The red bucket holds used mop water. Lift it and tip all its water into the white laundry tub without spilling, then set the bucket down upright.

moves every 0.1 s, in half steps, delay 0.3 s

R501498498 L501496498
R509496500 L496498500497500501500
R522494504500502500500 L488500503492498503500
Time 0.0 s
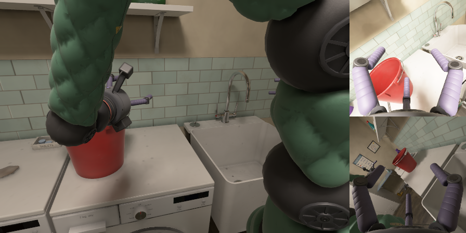C523 R597550435404507526527523593102e668473372 L469539386521507597598498479102e501464300

R546490511500504500500 L472506507485494504500
R567484516500506500500 L456510513477492507500
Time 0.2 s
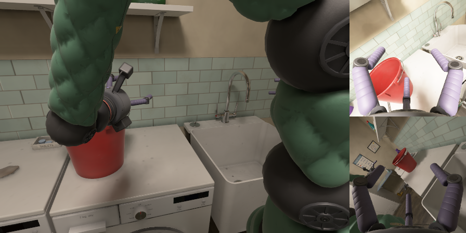C523 R597550435404507526527523593102e668473372 L469539386521507597598498479102e501464300

R589478522500508500500 L441512516469488510500
R603470526500510500500 L431512520464486511500
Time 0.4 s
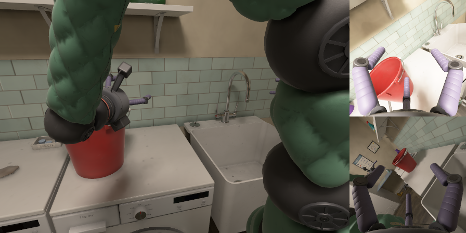C523 R598550436404507527528523593102e669473371 L468539386521509597598499479102e501464300

R612466529500510500500 L426512520461486512500
R616464531500512500500 L422512520458484513500
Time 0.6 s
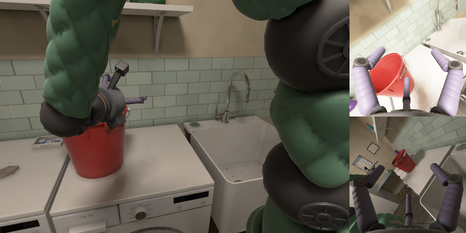C523 R603549437404507528529523593102e670473370 L465541387519515597598499481102e501464300

R616468531502512501500 L422512520458484513500
R616472531502512501500 L420510520458484513500
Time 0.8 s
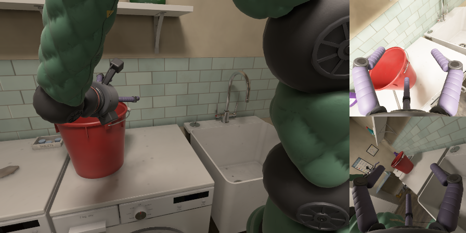C523 R612547439405507531532523592102e673472368 L459542389515526596599500485102e502463300

R618478532500510500500 L422512520458484513500
R618486532500510500500 L420512520458484513500
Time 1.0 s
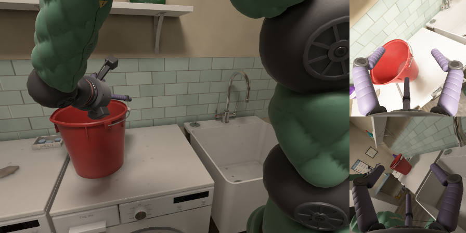C523 R624543443407507535536523590102e675472366 L451544392508541591599503490102e502462301

R612498529500510500500 L422512520458484513500
R603508527500510500500 L420512520460484514500
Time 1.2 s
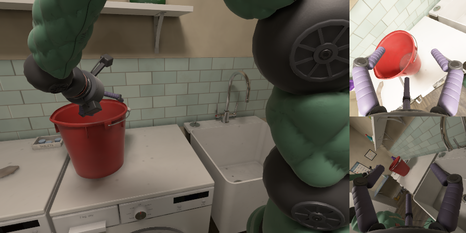C523 R632541445408507538538523590102e677472365 L446545393504549587600505493102e501462302

R585514522500510500500 L420514520460484514500
R561514516 L421518518460484514500
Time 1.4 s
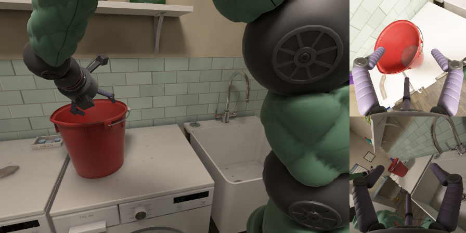C523 R645540449409507541541523588102e680473365 L437547396497562578600509497102e500462304

R538512509 L421520518458484513500
L421522518458484513500
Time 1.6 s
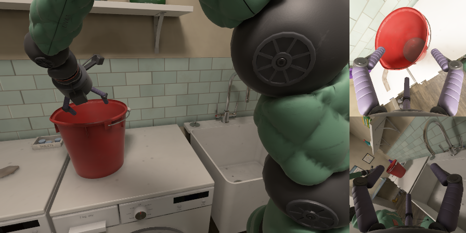C523 R654541451410507543544523587102e683475366 L430548398491571570599512500102e497463307

L423524517461486512500
L429524515464486511500
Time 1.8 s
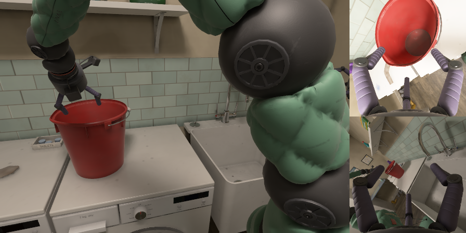C523 R658542452411507545545523586102e685478368 L425549399487577563599516502102e494465311

L442522510469488510500
L455516505476490509500
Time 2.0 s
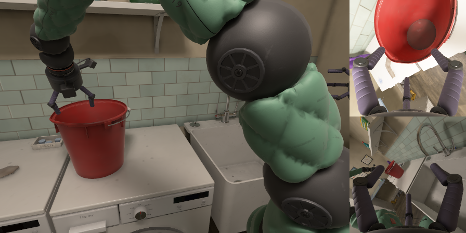C523 R660543453411507545546523586102e686479368 L416552401480585549598521505102e491468316

L473510501484492506500
L487504498
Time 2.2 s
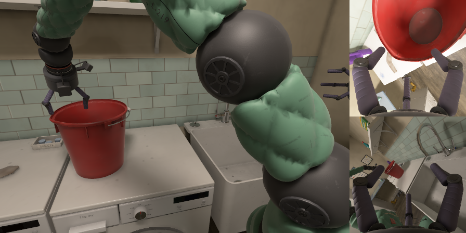C523 R660543453411507545546523586102e686479368 L411553403477588542597523505102e487472321

hold
hold
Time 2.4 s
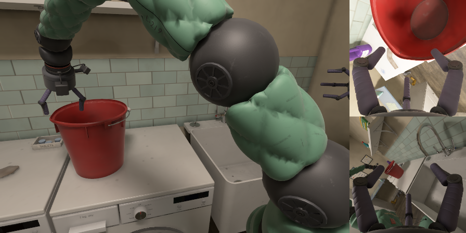C523 R660543453411507545546523586102e686479368 L406556404472591532596527507102e485475326

hold
hold
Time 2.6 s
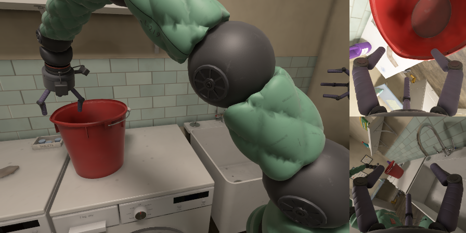C523 R660543453411507545546523586102e686479368 L405556404471591530596528508102e484477327

R502496496
L502496496
R502494496
hold
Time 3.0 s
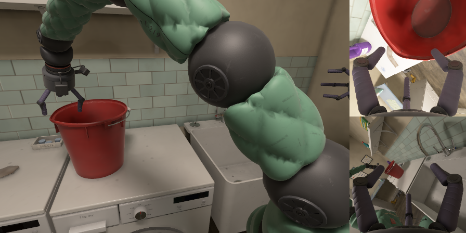C523 R660543453411507545546523586102e686479368 L405556404471591530596528508102e484477328

L502496496500502500500
hold
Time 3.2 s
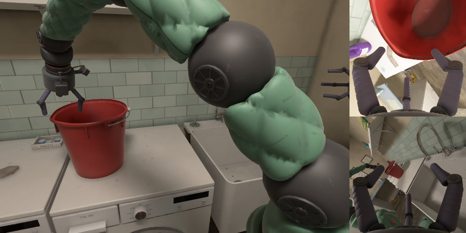C523 R660543453411507545546523586102e686479368 L405556404471591530596528508102e484477328

hold
L498508499
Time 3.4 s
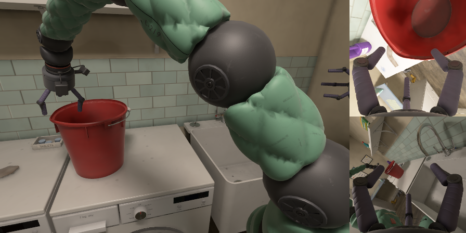C523 R660543453411507545546523586102e686478368 L405556404471591530596528508102e484477328

L496524500
L488546501
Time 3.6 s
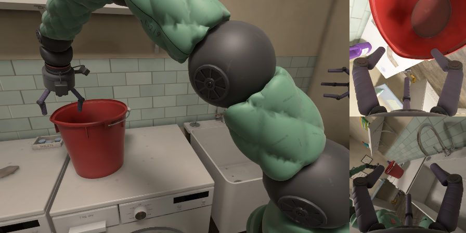C523 R660543453411507545546523586102e686478368 L405556404471591530596528507102e484477327

L484560501
L482570500
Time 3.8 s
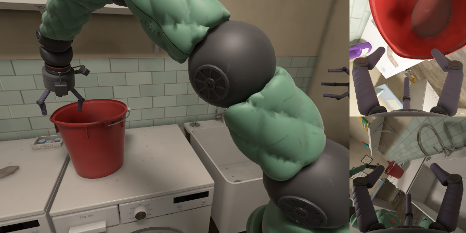C523 R660543453411507545546523586102e686478368 L405556404471591530596528507102e484477327

L482576500500500500460
L483574499502500501460
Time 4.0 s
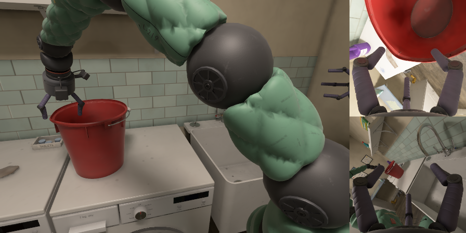C523 R660543453411507545546523586102e686478368 L404561404472591530596528507102e483478328

L485572495502500501460
L486560493
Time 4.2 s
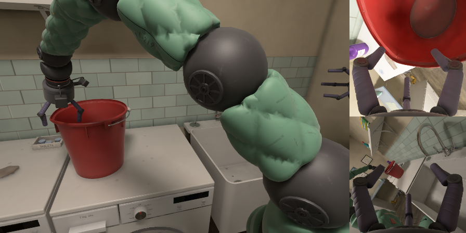C523 R660543453411507545546523586102e686478368 L402568404472591530596528507102e481481330

L491544491500500500463
L494522493
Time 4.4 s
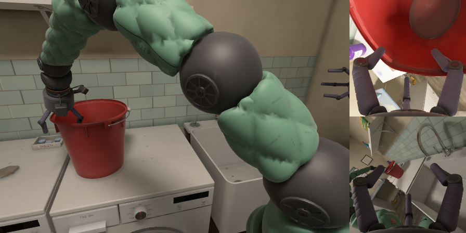C523 R660543453411507545546523586102e686478368 L401574404472591530596528507101e479485331

L499512493
L500506496
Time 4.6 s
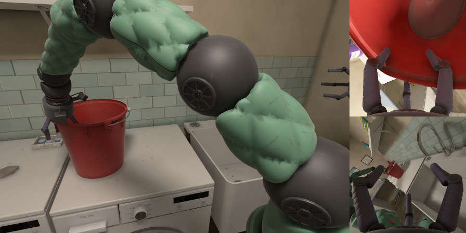C523 R660543453411507545546523586102e686478368 L400579404472591530596528507083e477488332

L500504496500500500460
L500502496500500500460
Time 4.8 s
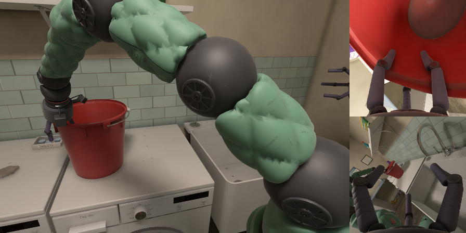C523 R660543453411507545546523586102e686478368 L399581404472591530596528507062e476489332

L500500496500500500460
L502500496500500500461
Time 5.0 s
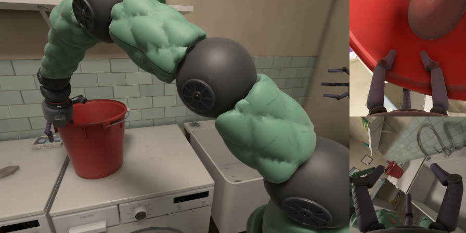C523 R660543453411507545546523586102e686478368 L399582404472591530596527507059e476489333

hold
hold
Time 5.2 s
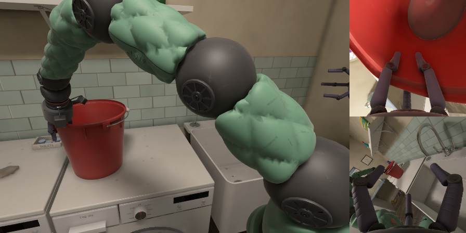C523 R660543453411507545546523586102e686478368 L399582404472591530596528507030e476489333

L501498498
L501488498
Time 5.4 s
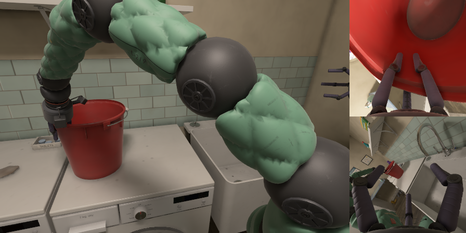C523 R660543453411507545546523586102e686478368 L399582403471591530596528507027e476489332

L501474498503498499500
L503452499506498496500
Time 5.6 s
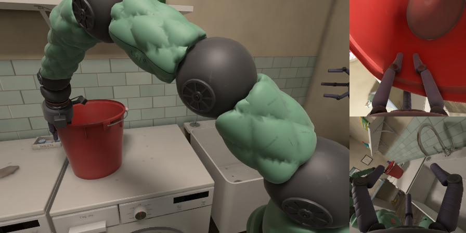C523 R660543453411507545546523586102e686478368 L399582403471591530596528507027e476489332

L506430501512500494500
L512416503516500494500
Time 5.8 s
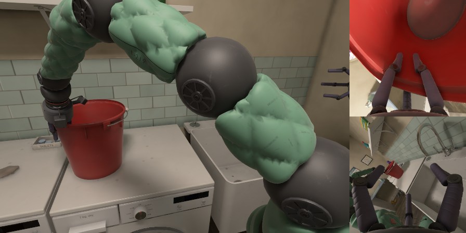C523 R660543453411507545546523586102e686479368 L399582403471591530596528507027e476489332

L519416502517500492500
L521430501
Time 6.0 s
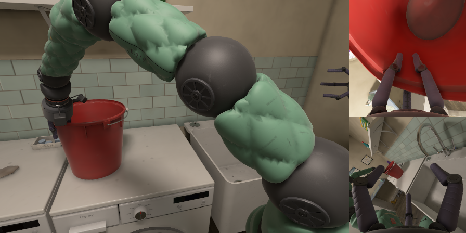C523 R660543453411507545546523586102e686478368 L399579403472592528596528506027e477488332

R502498496 L520442500
L513464502507498499500
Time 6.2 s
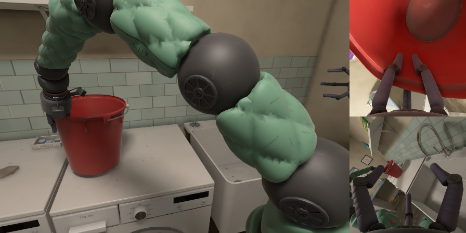C523 R660543453411507545546523586102e686478368 L400573404472591532596527507027e478486331

L509478500
L506488496510500494500
